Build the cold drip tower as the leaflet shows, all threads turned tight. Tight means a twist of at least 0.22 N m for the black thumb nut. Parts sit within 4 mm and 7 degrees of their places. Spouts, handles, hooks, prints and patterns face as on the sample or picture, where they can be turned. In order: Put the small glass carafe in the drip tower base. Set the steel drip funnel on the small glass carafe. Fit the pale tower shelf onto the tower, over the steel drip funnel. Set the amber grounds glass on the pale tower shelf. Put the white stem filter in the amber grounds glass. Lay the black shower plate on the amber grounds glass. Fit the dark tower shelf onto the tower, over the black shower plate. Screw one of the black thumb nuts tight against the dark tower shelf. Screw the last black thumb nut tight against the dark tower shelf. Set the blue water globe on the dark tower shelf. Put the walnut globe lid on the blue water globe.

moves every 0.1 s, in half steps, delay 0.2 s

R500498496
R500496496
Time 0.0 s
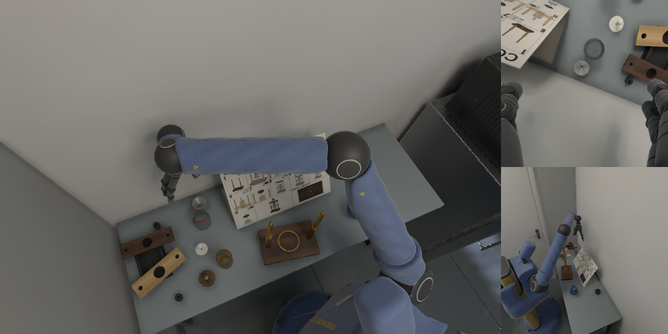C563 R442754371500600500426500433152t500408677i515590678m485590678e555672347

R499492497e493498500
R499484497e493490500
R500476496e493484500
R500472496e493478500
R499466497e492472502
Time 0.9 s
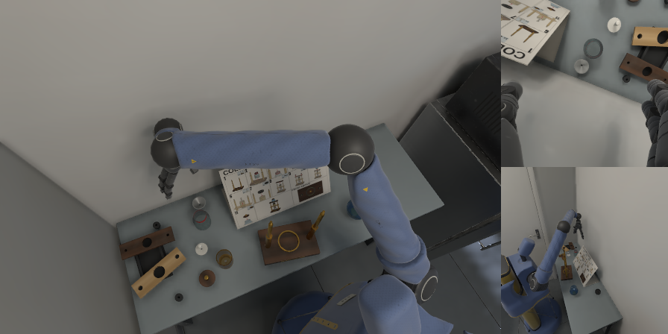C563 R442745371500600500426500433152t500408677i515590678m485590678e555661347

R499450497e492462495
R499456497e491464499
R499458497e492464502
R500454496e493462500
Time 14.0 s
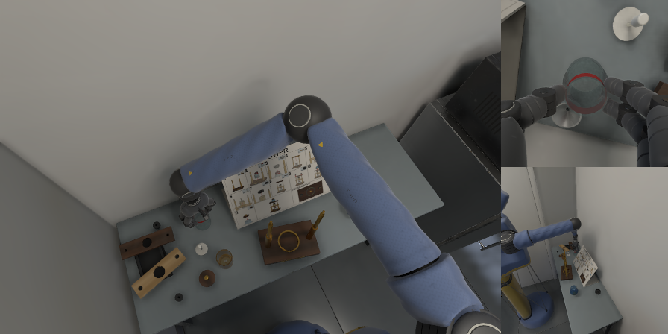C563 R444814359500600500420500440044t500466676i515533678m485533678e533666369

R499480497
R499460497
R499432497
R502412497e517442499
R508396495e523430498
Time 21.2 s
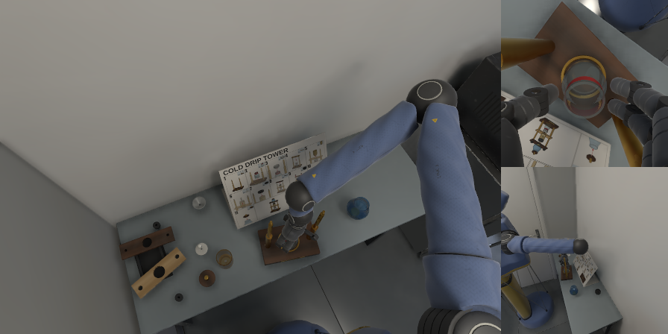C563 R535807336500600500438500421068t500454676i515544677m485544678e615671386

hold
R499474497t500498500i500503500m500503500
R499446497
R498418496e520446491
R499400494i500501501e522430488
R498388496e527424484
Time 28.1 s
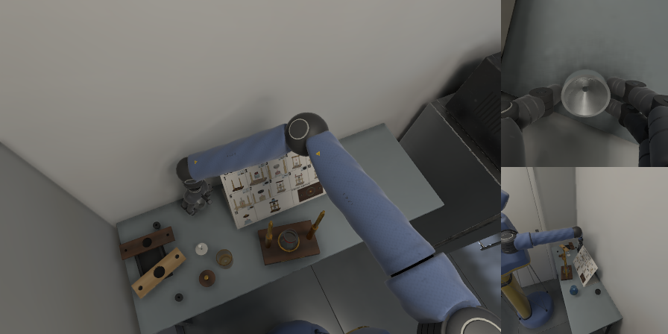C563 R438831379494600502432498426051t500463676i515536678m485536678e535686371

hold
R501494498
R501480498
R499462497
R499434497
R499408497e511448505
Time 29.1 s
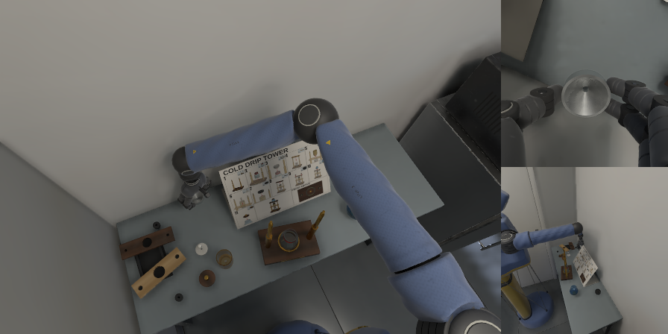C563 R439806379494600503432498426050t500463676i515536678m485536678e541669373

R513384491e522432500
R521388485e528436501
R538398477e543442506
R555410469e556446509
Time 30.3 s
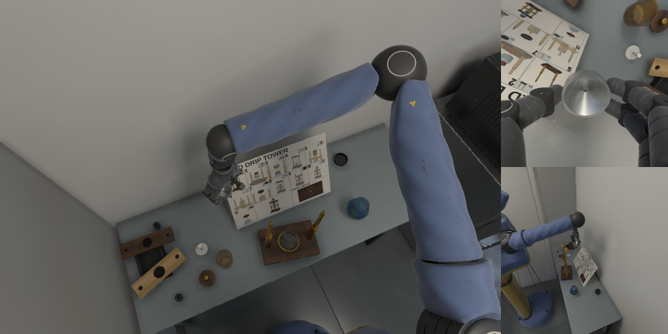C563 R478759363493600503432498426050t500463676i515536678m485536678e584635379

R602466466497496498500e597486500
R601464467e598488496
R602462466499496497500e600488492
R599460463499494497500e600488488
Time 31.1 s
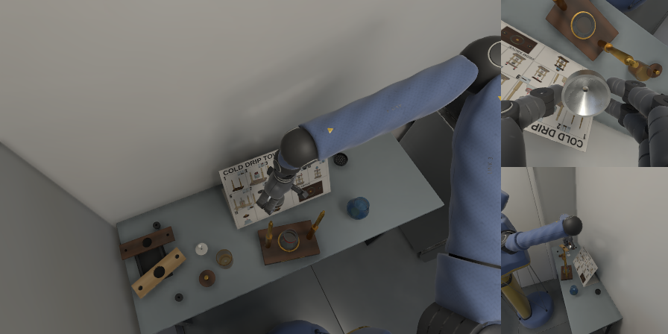C563 R522743348493600503436498423050t500463676i515536678m485536678e627628374

R544502457499496497500e534512495
R528530463e518522505
R517564473e499540516
R512590481498498499500e488558523
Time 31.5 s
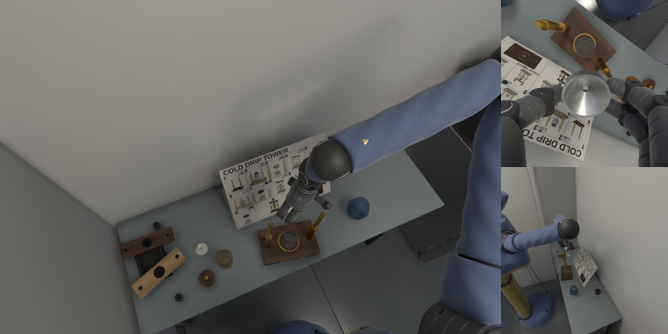C563 R532743339493600503438498421050t500463676i515536678m485536678e634628373

R506602490e486568526
R505608492e481574526
R504608493e484576525
R502610494e481578523
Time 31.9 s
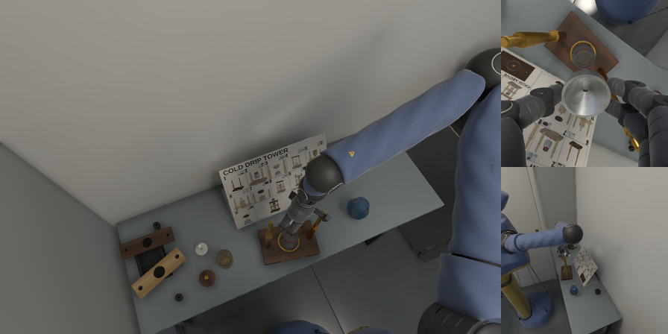C563 R534762337494600502439498421050t500463676i515536678m485536678e631637377

R500606496e483578520
R500602496e485576516
R500584496
R499560497
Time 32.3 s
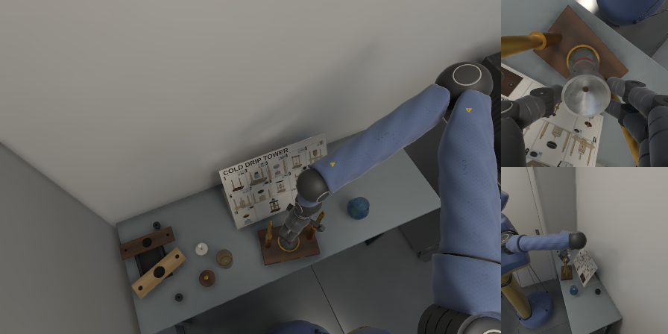C563 R535786337494600501439498421050t500463676i515536678m485536678e624653383

R501532498
hold
hold
hold
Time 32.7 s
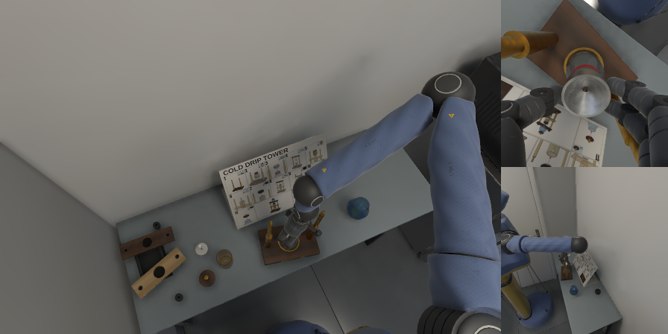C563 R535798337494600502439497421050t500463676i515536678m485536678e622663385

R498498496
R498502496
R498504496501500498500
R499506497
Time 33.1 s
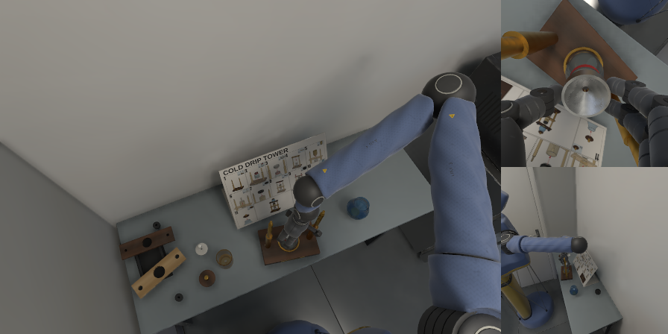C563 R534798337494600502439497421050t500463676i515536678m485536678e621663385

R499508497
R500508496
R500506496
R498506496
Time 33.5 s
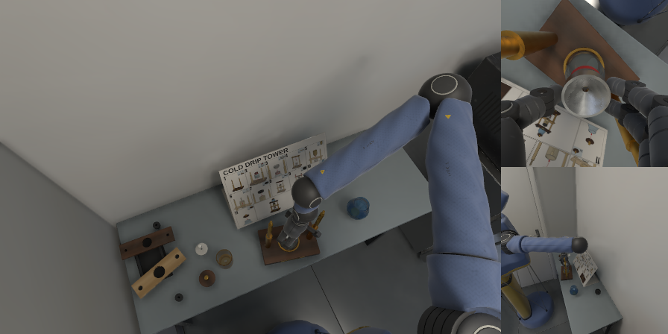C563 R535800337494600502439498421050t500463676i515536678m485536678e620665385

R498508496
R499508497
R499506497
R499504497
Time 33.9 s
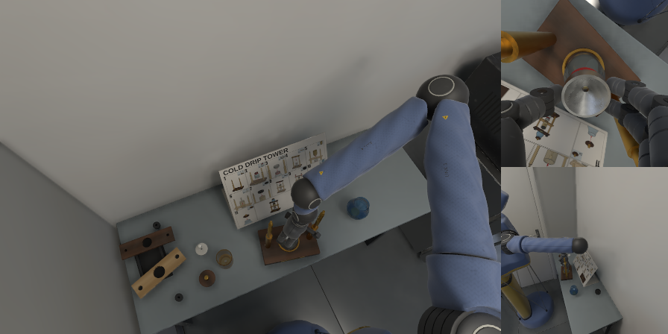C563 R534802337494600502439498421050t500463676i515536678m485536678e619667386

R499500497
R499498497
hold
hold
hold
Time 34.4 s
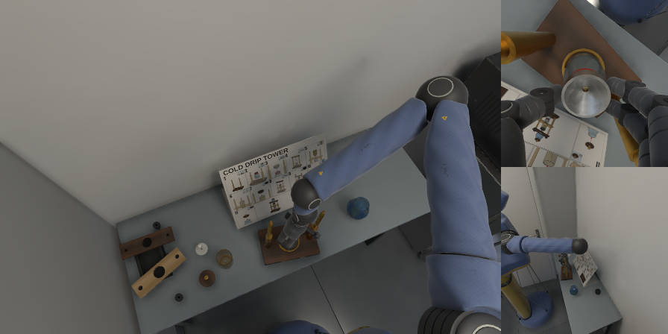C563 R534803337494600502439498421052t500462677i515537678m485537678e619667386

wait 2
Rt500509498i500493498m500493498
Rt500503500i500498500m500498500
Rt500499500i500501500m500501500
Rt500498500i500502500m500502500
R499498497t500497500i500503500m500503500
Rt500496500i500505500m500504500
Rt500489500i500511500m500511500
Ri500509500m500509500
hold
Rt500498500
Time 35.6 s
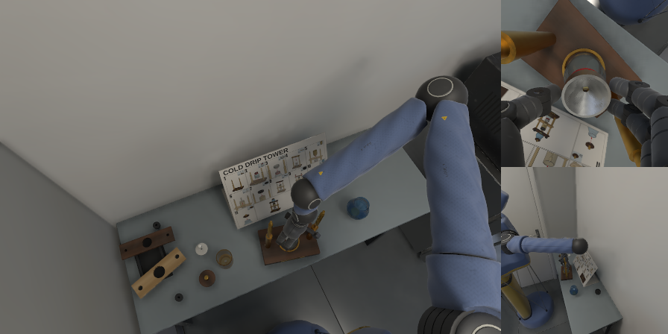C563 R534803337494600502439498421068t500454677i515545678m485544678e619667386

hold
hold
R499476497500494500500
R499450497500486500500
R499422497501476498500
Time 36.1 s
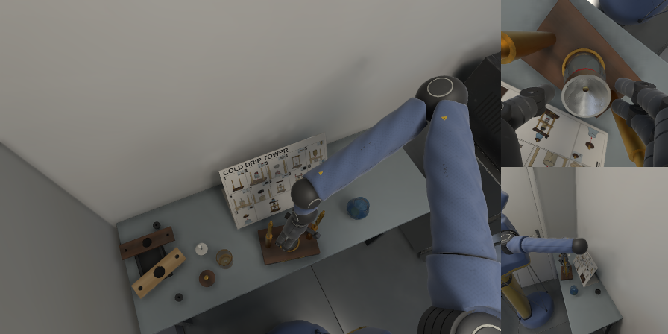C563 R534801337494600502440498420075t500450677i515548678m485548678e620666385

R498404496501468498500e527434487
R495394497499466497500e525426483
R492392495499464497500e523432482
R485398493499466497500e516436482
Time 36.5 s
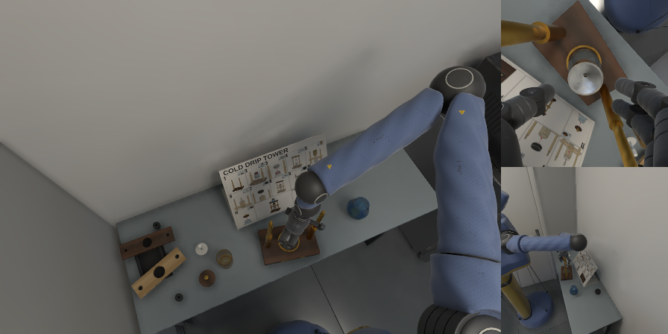C563 R534782337494600501459499409075t500450677i515548678m485548678e624653383

R478408493499468497500e504440483
R464428489499472497500e479450489
R450452485499476497500
R430478479501474498500
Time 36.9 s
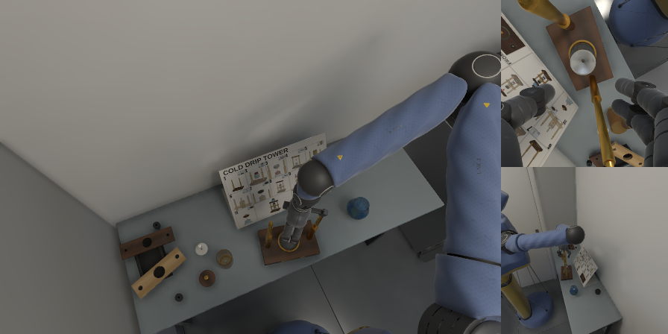C563 R530763336495600500481499402075t500450677i515548678m485548678e623639379

R415496477501470498500
R406516473501466498500e392500505
R401526473500464500500e387508502
R404534472500466500500e391516500
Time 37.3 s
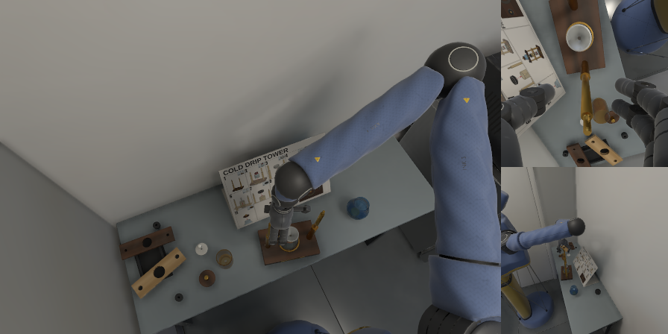C563 R513762332497600499504499400075t500450677i515548678m485548678e601636380

R405538470502464501500
R407540471502464501500
R408542473502464501500
R408544473502466501500e398528482
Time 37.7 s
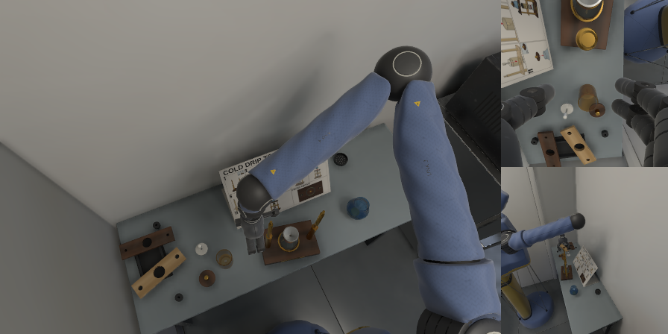C563 R494769327499600499527499404075t500450677i515548678m485548678e582638379

R408546470502464501500e398526478
R408546470502464501500e402532475
R409546471502466501500e407534471
R408546473502470501500
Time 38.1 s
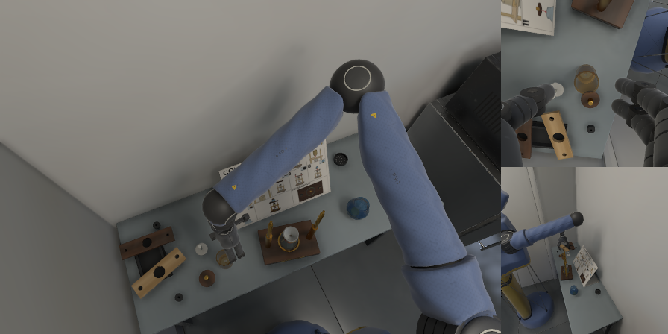C563 R472781321500600499554499416075t500450677i515548678m485548678e552645374

R408548470502474501500
R409546471
R411548472502496504500e423546465
R410548474e423546461
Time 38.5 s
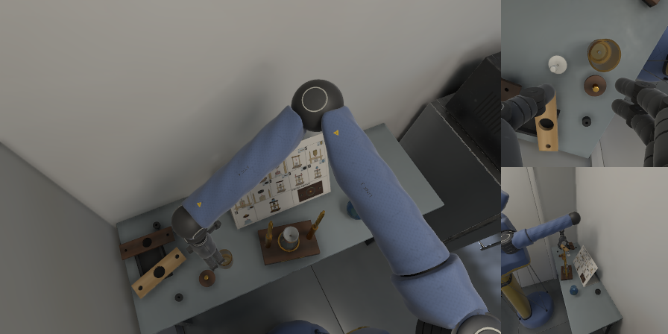C563 R452791315501600500568499427075t500450677i515548678m485548678e532653366

R410548474e425546457
R410548474e427550454
R408550473e428552449
R408548473e428552445
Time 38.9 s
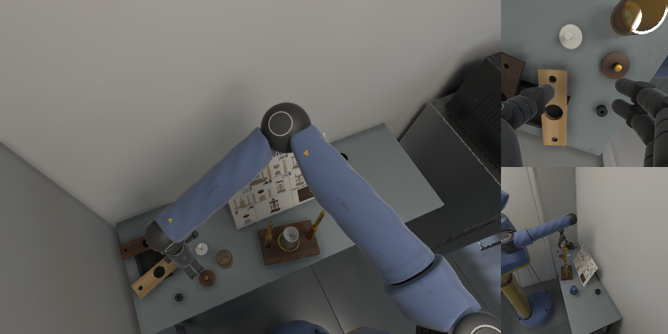C563 R432802310500600500569500428075t500450677i515548678m485548678e514663356

R410548474e432550443
R413548476
R419546479
R435538483
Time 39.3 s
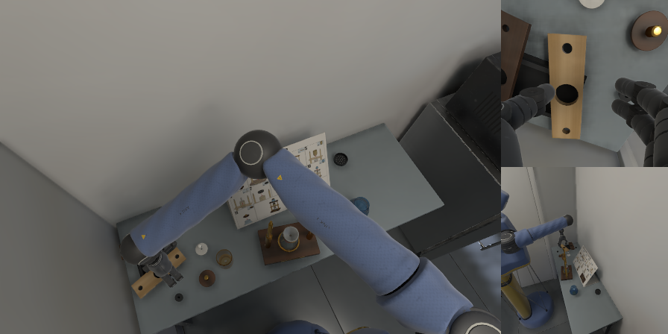C563 R413813305500600500569500428075t500450677i515548678m485548678e499673343

R454530487
R477516495
hold
hold
